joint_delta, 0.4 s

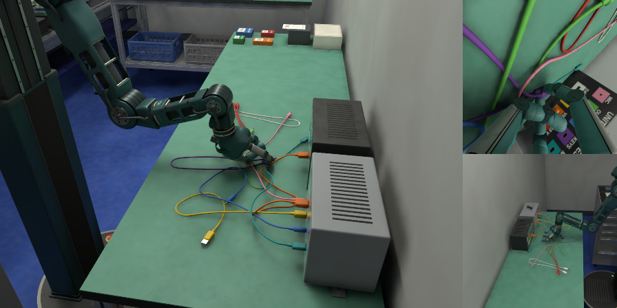R joints 7 17 93 5 -102 -32, 585 14 864, 68 35 -65, 58 30 76, 24, tips 0 30 107, 14 8 154, -13 7 153. Torso joints 690. Base. Camera 660 -893 1488, -15 82 -56, 98 18 -1

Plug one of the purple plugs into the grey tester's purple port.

R521505566507455486485i483489489m515491491 B500500500
